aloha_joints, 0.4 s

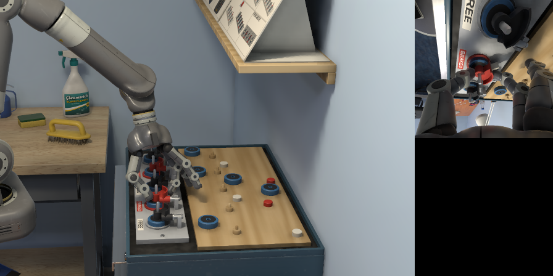R joints -17 5 -23 127 -36 52 2, 469 -125 57, 7 -32 -95, 99 -8 10, 35, tips 0 -30 175, 30 95 176, 0 28 178, -30 94 176. Torso joints 743. Base. Camera -168 -1582 799, 44 83 -35, 89 -46 2
[-0.295, 0.091, -0.408, 2.216, -0.636, 0.902, 0.026, 0.23, 0.000, -0.030, 0.175, 0.030, 0.095, 0.176, 0.000, 0.028, 0.178, -0.030, 0.094, 0.176, 0.743, 0.000, 0.000, 0.000]

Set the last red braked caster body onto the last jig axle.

[-0.297, 0.071, -0.407, 2.208, -0.646, 0.929, 0.016, 0.28, 0.000, -0.036, 0.175, 0.030, 0.095, 0.176, 0.000, 0.032, 0.178, -0.030, 0.094, 0.176, 0.743, 0.000, 0.000, 0.000]
